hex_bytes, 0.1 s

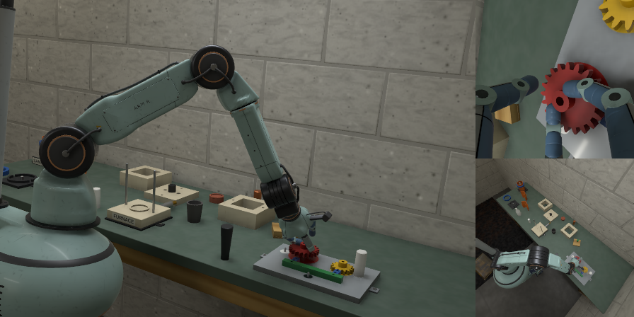R 237 541 1338, 43 72 54, -52 69 -51, 30, tips 0 -29 147, 16 10 146, -20 10 149. Base. Camera 606, 2 23 97, 100 -7 0

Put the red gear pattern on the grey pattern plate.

7FE8038107F28057FDE4E800800800800800800800800800800800800
